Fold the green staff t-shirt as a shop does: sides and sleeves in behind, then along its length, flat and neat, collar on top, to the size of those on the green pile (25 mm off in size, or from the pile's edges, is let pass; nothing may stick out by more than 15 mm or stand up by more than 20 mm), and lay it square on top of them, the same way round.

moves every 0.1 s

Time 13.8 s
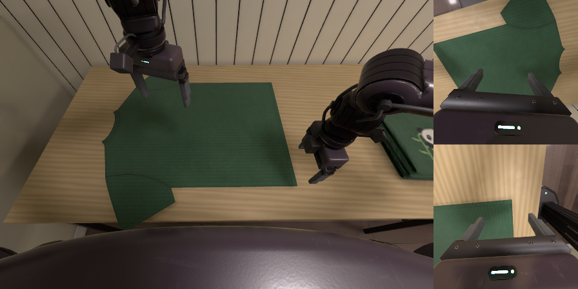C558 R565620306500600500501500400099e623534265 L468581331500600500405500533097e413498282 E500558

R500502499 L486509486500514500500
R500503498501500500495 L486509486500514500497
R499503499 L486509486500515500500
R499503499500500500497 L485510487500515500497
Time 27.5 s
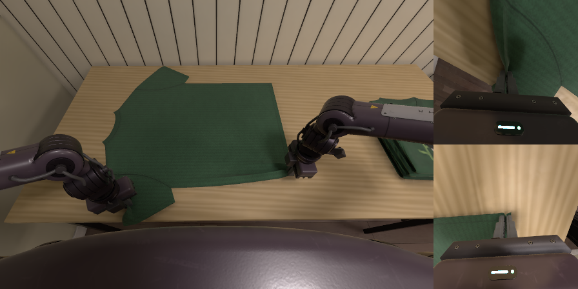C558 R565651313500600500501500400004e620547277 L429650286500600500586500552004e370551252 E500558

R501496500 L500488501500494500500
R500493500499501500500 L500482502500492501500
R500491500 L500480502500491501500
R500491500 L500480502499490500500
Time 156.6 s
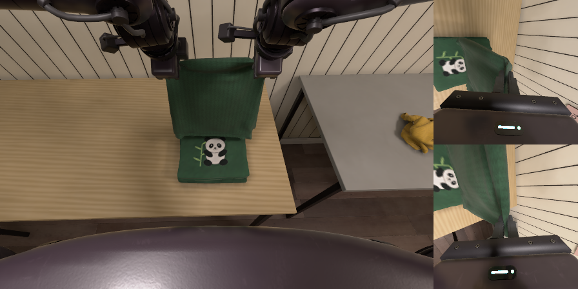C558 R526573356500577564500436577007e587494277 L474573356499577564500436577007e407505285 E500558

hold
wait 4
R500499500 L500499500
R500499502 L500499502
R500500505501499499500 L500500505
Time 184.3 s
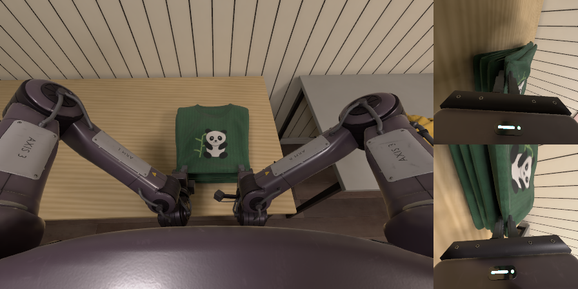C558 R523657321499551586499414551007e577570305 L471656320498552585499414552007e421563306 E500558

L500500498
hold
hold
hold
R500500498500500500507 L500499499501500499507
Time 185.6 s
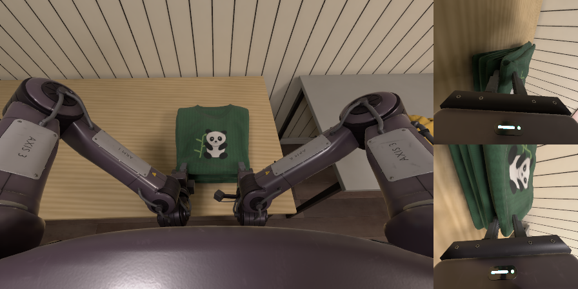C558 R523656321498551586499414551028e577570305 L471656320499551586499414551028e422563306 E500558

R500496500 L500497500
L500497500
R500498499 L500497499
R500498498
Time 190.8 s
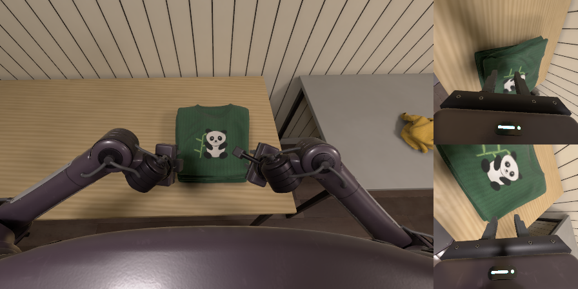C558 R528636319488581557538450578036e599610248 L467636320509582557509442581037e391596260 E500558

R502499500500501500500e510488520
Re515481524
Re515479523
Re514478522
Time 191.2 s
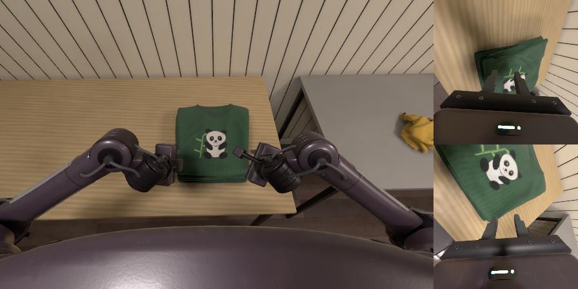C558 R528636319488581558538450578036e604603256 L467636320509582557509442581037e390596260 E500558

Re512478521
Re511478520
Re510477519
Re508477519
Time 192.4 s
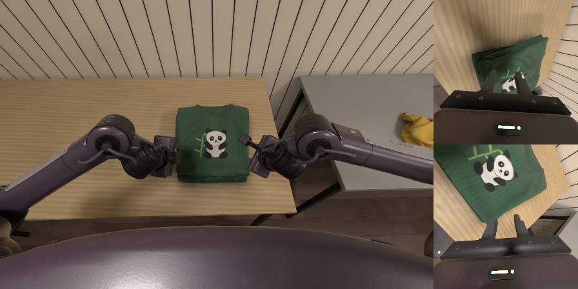C558 R530634325484584552547460579043e615574276 L466634325512585552514447584046e390592265 E500558

R510490523490508512514 L494491524493509499509e493476516
R509490520491507512500 L494491521494509499500e490478511
R508491517491507512508 L493491517495509498508e492480507
R509491516492508512500 L494491515497509497500e491482502
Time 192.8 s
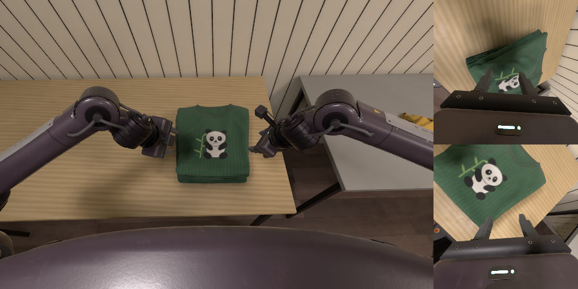C558 R534630334474587542562482577058e619569272 L463630334520589542525454585058e386582270 E500558

R509491514493508512509 L494492513498510496509e490482499
R509492513493508512500 L494492513499510496500e492487498
R509492513493508513508 L494491513500510495509
R508492512493507513500 L494492512500511494500
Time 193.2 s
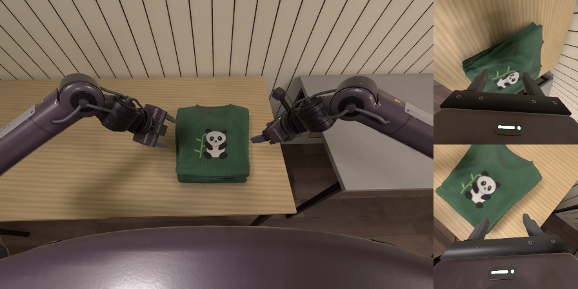C558 R538627340462585536572503569075e622566268 L460627340532587536535454581076e382576269 E500558

R509492512492507513509 L494492512500511493508
R509492511492507514500 L494492511501511493500
R509493510492507514508 L495492511502511492509
R508493509493506513500 L495493509503511492500
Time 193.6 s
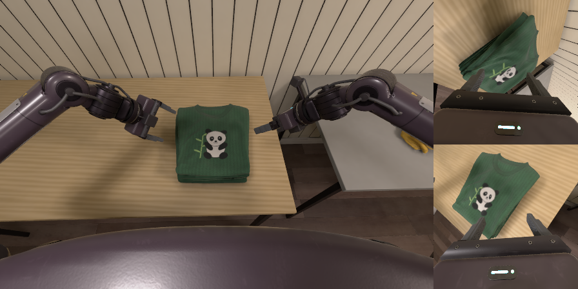C558 R542624345448580531576527560092e623565265 L458624346548582531543448574093e380574267 E500558

R508492509493506514509 L494493509504510492508
R508493508492507514500 L494493508504510491500
R508493507492507513509 L494493506505510491509
R508494505492506513500 L494494505505509492500
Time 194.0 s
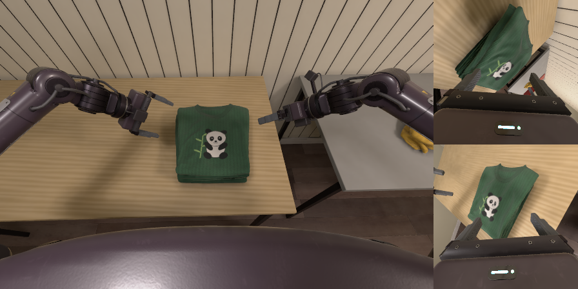C558 R546621349435571527573549547110e624565263 L455621349562573527546437563110e379574264 E500558

R508495504493505513500 L494494504506508492500
R507495503493505513500 L495494503507508492500
R507495502493506513500 L495495502507508492500
R508494502493506513500 L494495501508507491500
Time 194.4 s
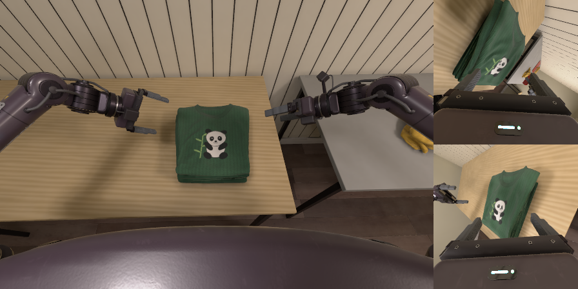C558 R549619351424560526565567535110e625566261 L453619351574562526544426550110e378573262 E500558

R508495501492506514500 L494494502509507490500
R508495501491505515500 L494494502510507490500
R508494501491505516500 L494495501510507490500
R508494501492505516500 L493495501511506489500
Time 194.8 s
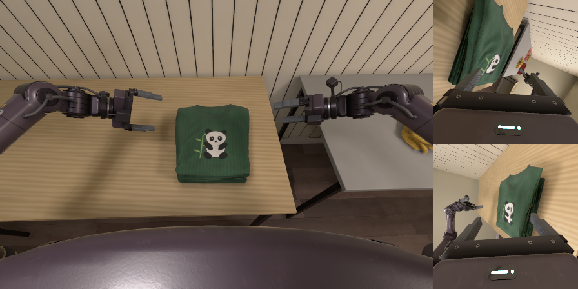C558 R553617352414544526549585520110e625568259 L450617353585546525536413534110e377574260 E500558

R508495501492504515500 L494494501511505489500
R507495501492503515500 L494495500511504490500
R507495501492503514500 L494495501510504491500
R507495500492503513500 L495495501510503491500
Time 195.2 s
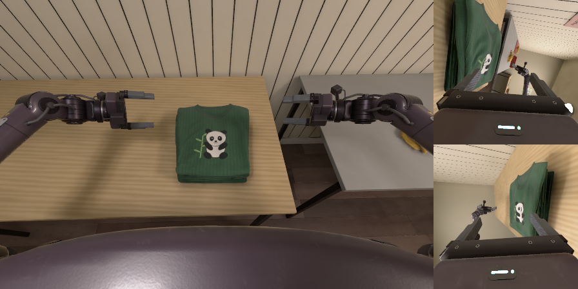C558 R556615353407528526530595506110e624571258 L447615354593528526524404517110e377576258 E500558

R506496500493502512500 L496495500509503492500
R505497500495501510500 L495496499507502494500
R504496500496501508500 L496496499506501495500
R503497499496501506500 L498498499505501496500
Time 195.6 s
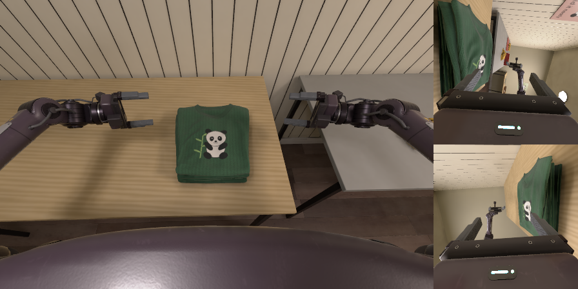C558 R559613353405516526516599498110e623574258 L446613354595517525516401506110e378578258 E500558

R501498499498500504500 L499498499503501497500
hold
R500499498500500500500
hold
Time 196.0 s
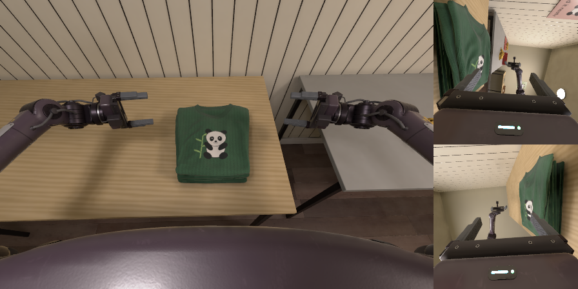C558 R559613353404514526514599496110e623575258 L445613354596514525514401504110e378578259 E500558

hold
hold
hold
B502500500
L500499499501500500500 B509502500
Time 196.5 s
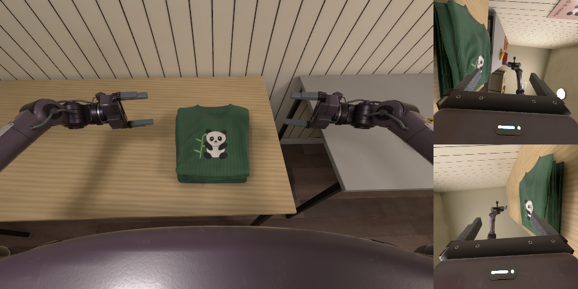C558 R559613354404514526514599497110e623575258 L445613354596514525514401504110e378578259 E500558

B519504500
L499501502 B529506499
B537508499
B542509499
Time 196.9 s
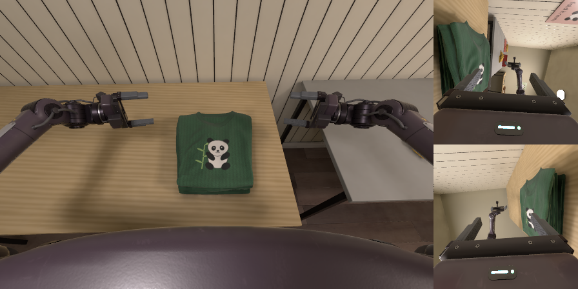C558 R559613354404514526514599496110e623575257 L445613355596514525514401503110e379578258 E500558

B543508500
B540508500
R501498496 B533507500
B525505499
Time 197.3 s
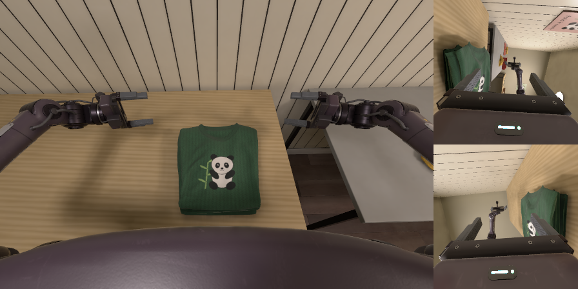C558 R559613353404514526514599496110e624575255 L445613353596514525514401503110e379578256 E500558

B515502499
hold
hold
hold
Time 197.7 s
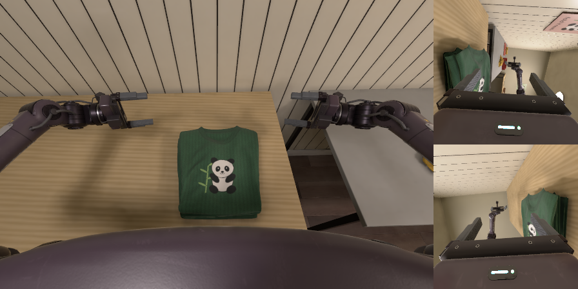C558 R559613353404514526514599497110e623575257 L445613354596514525514401503110e378578258 E500558

hold
hold
hold
hold
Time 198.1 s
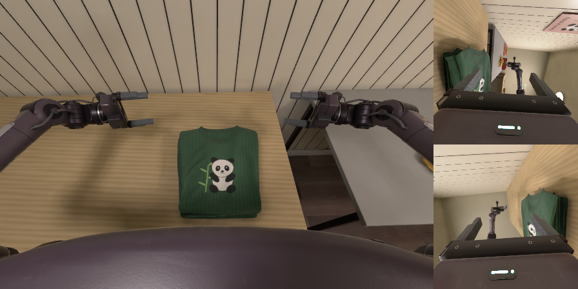C558 R559613354404514526514599496110e623575258 L445613354596514525514401503110e379578259 E500558

hold
hold
hold
R500501499 L500500499
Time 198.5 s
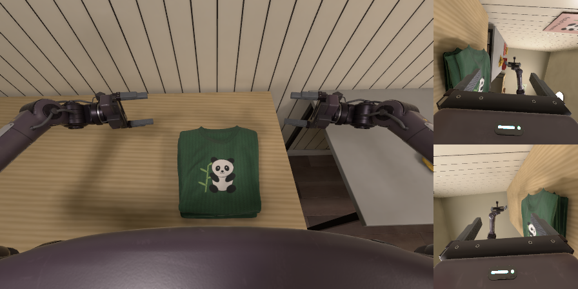C558 R559613354404514526514599497110e623575258 L445613354596514525514401503110e378578259 E500558

R499506499e499507503 L500506499e501507503
R499512499e499515503 L500513499e501515503
R500519499e499521503 L500520499e502521503
R500524499e498523504 L500524499e502523504
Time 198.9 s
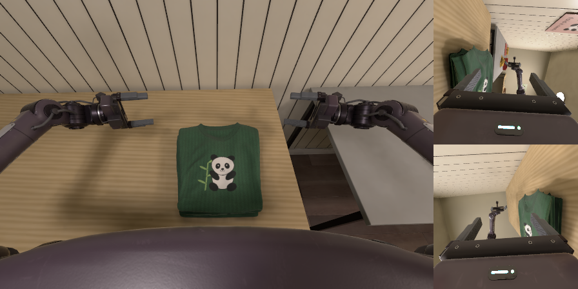C558 R559614354404514526514599496110e623574258 L445614354596514525514401503110e379577259 E500558

R500526498e498524504 L500525498e502523503
R500522498e498522503 L500521499e501521503
R500519499e499521503 L500519499e501520503
R500518499e499521503 L500518498e501521502
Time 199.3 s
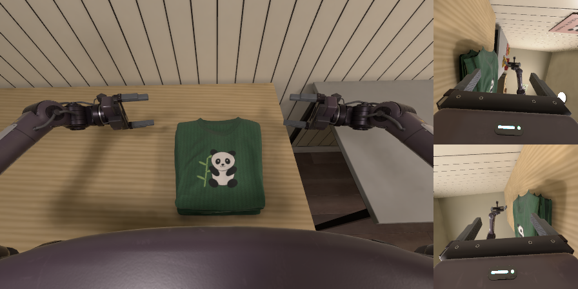C558 R559615354404514526514599497110e623574258 L445615354596514525514401503110e379577259 E500558

R500518498e499521502 L500519498e501521502
R499518498e499520502 L500519499e501520503
R499515499e500519502 L500515499e501519502
R500508499e500514501 L500507499e500514501
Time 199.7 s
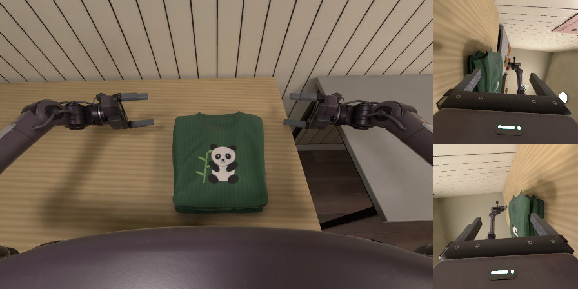C558 R559614354404514526514599496110e623574258 L445614354596514525514401503110e379578259 E500558

hold
hold
hold
hold
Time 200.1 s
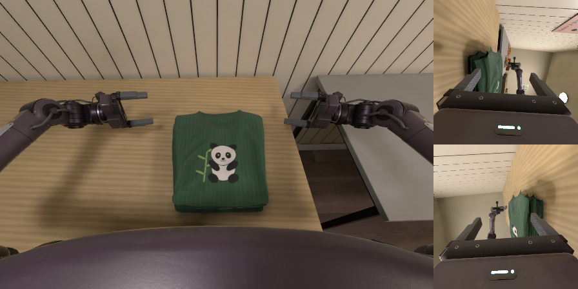C558 R559613354404514526514599497110e623575258 L445613354596514525514401503110e378578259 E500558

hold
R498501499 L502502498
R495503498 L504504498
R492506498 L507506498
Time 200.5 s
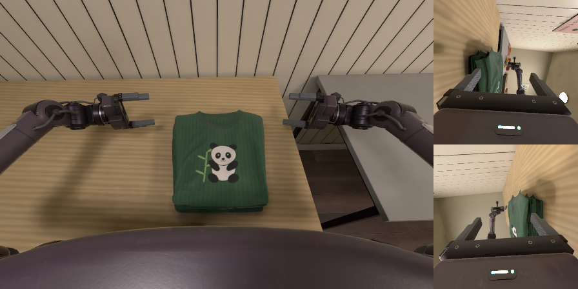C558 R558614354404514526514599497110e623576258 L446614354596514525514401503110e379579259 E500558

R490508498 L510508498
R487509498 L512510498
R485510498 L514511498
R485510498 L514510498
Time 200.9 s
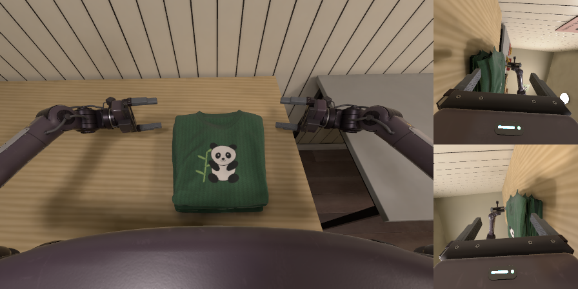C558 R552619353404514526514599497110e621578259 L452619354596514525514401503110e380581260 E500558

R485509498 L514509498
R485506498 L513507498
R486504498 L511505498
R488501498 L510502498500499500500
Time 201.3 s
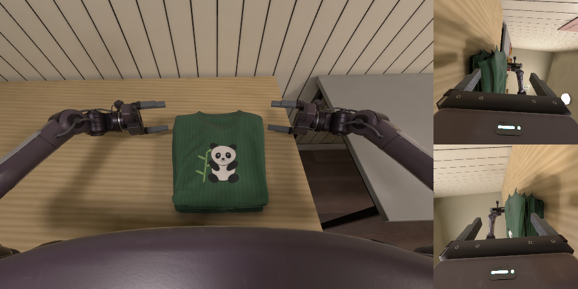C558 R545622353404514526514599496110e620581260 L457622353596514525514401503110e382584260 E500558

R489499498 L509499498
R489499499 L508498499
R489500499 L508498499
R490499499 L508498499
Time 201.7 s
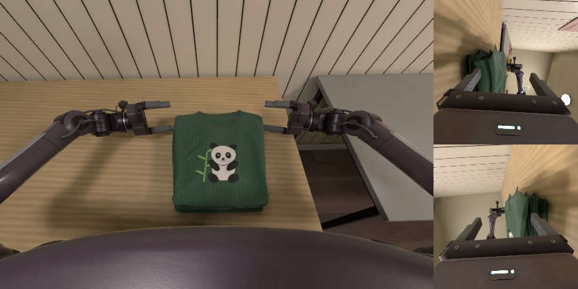C558 R541622353404514526514599497110e619583260 L461622353596514526514401503110e383586260 E500558

R491499499 L507497499
R493499499 L507497499
R494498498 L508497499
R494497498 L509497499
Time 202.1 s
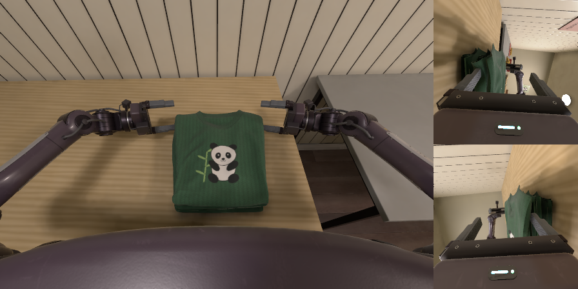C558 R537621353404514526514599496110e618584260 L465621353596514526514401503110e383586260 E500558

R494497499 L508497499
R496498499 L506497498
R497498499 L504498498
L503499499
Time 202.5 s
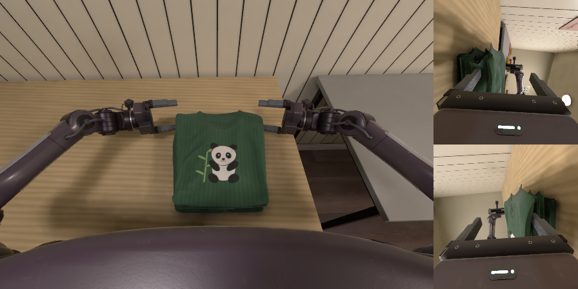C558 R536620353404514526514599496110e618584260 L467620353596514526514401503110e384587260 E500558

hold
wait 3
R500498499
R500496499500500501500 L502499499
R499494499 L503498499
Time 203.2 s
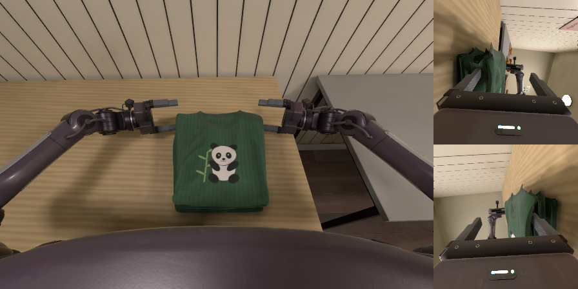C558 R536620353404514526513599496110e618584260 L467620353596514526514401503110e384587261 E500558

R498493498 L504498499
R498493498 L504498499500500499500
R498494499 L505498498
R497496499 L506498498
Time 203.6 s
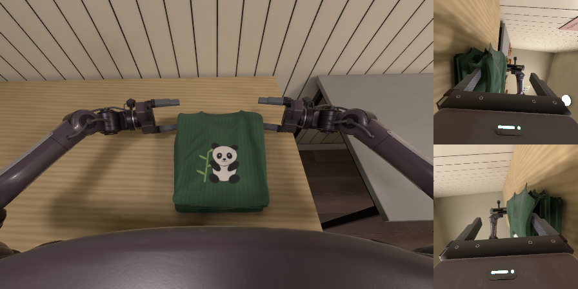C558 R535617353404514526513599496110e618584260 L469620353596514526513401503110e384588261 E500558

R496497499 L506498499
R495498499 L506498499
R493498499 L506498499
R492498499 L506498499
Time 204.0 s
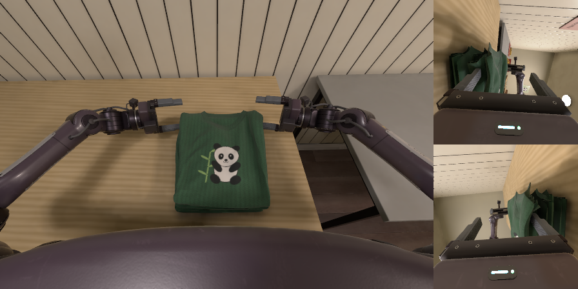C558 R532617353404514526513599496110e618584260 L471619353596514526513401503110e385588261 E500558

R492498499 L506498499
R493498499 L505498498
R494499498 L504498498
R496499498
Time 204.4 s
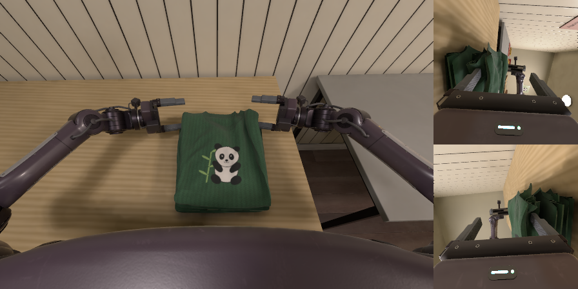C558 R529616353404514526513599496110e617585261 L473619353596514526514401503110e385589261 E500558

R497499499 L502499499
L502499499
hold
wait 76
R501500499 L499499499
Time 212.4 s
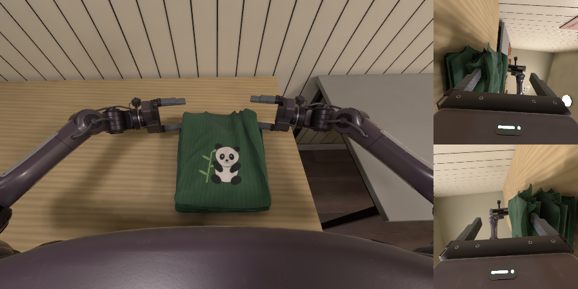C558 R529616353404514526513599496110e617585261 L473619353596514526514401503110e386589262 E500558

R503500499 L496498498
R506500499 L491498499
R508499498 L487497499
R510499499 L485496499500501499500
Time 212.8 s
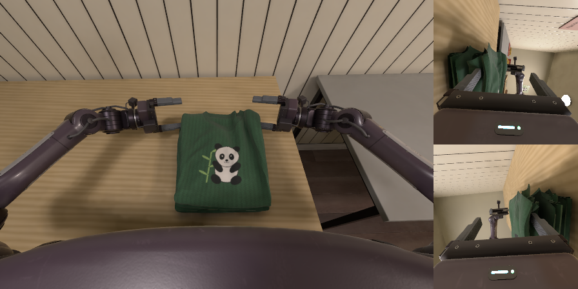C558 R531616353404514526513599496110e617585261 L470618353596514526513401503110e384588261 E500558

R512500499 L485496499
R513500499 L487496499500500500500
R513500498 L490496499500500500496
R513500499 L492494499499500501500
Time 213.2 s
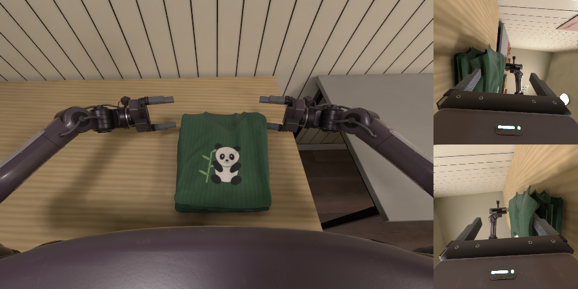C558 R536617353404514526513599496110e619583259 L464617353596513525513401504110e383585260 E500558

R513501499 L493493500497500502492
R513501499 L494492500495500503500
R513501499 L494491501493500504496
R514501499 L494489502492500505500
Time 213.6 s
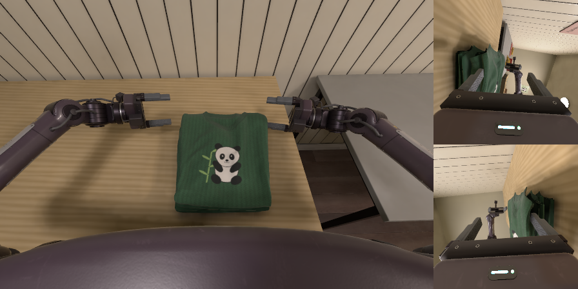C558 R542617353404514526513599496110e620581259 L461613354595519524517402511098e381582261 E500558

R515502499 L494489502491500506496
R514502499 L495490502490499506500
R512502499 L496491502489499507496
R509503498 L497493502489499507500
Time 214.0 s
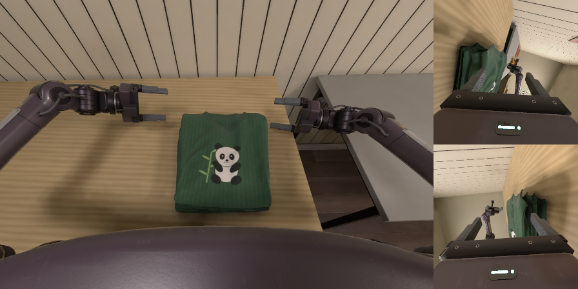C558 R548618353404514526513599496110e621580259 L459609355593532521526407526090e381578265 E500558

R506503498 L498495503490498507496
R502503499 L500497502490498507500
R500504499 L501498502490497508495
R498506499 L501499502490496508500
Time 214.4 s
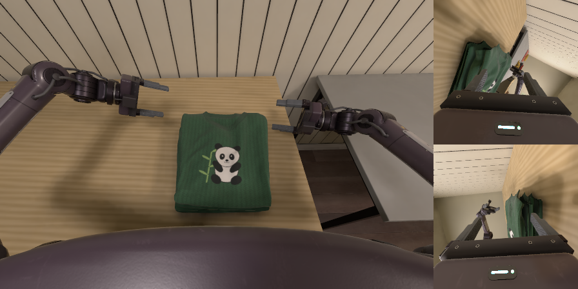C558 R550620353404514526513599496110e620580259 L459608357587545518535416541081e382575269 E500558

R496507499 L502499502489496509496
R495506499 L503499502489495510500
R496505499 L504499502489494510496
R497504499 L505500501489493510500
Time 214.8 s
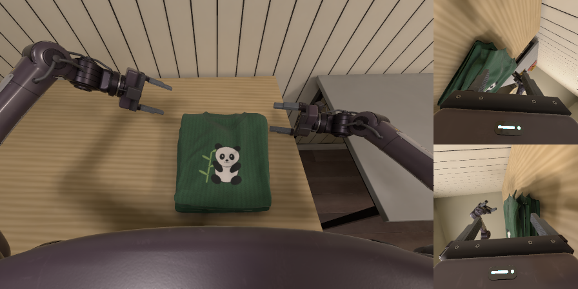C558 R548624353404513526513599496110e619581260 L460608359579560516542430558073e385572276 E500558

R497503498 L505500502489493511496
L505500502489493511500e511487520
R499499499 L505500502490492511495e509481519
R499499499 L504501502491491511500e509481518
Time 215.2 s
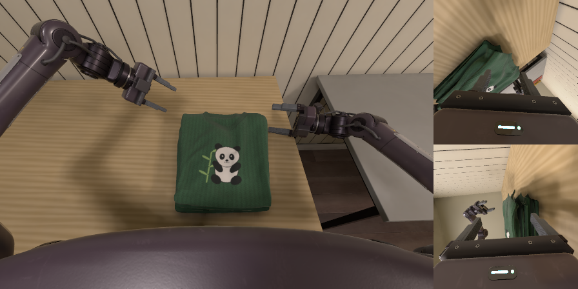C558 R547625353404514526513599496110e619582260 L462608360566574513544448573064e388567283 E500558

R498499499 L504500502491492511496e512483517
L504500501492492510500e513484518
R498499499 L505500501493492509500e513483517
R498499498 L504502501493491510500e514483516
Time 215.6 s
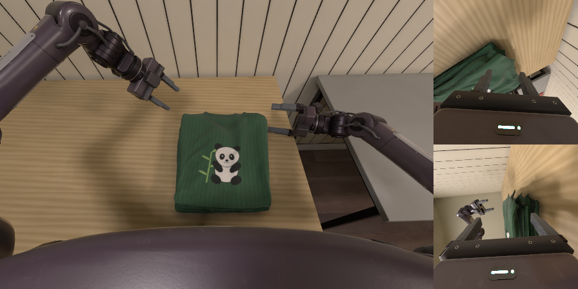C558 R547625353404514526513599496110e619582260 L464609361552585510541465584060e393559290 E500558

L504502501493491510496e517483518
L505502501493491510500e519483517
R499499499 L505502501494490510500e519482516
L505503501494490510500e521481515
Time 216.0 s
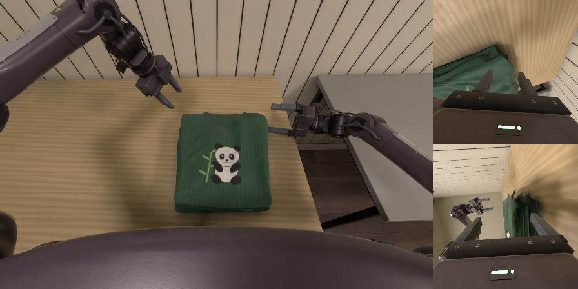C558 R546624353404514526513599496110e619582260 L466610362537593508532480592056e399552296 E500558

R498499499 L505504501494490510496e523482516
L505504501495489511500e524485515
L505504501496489511500e526486514
L505504501496490510500e528485513
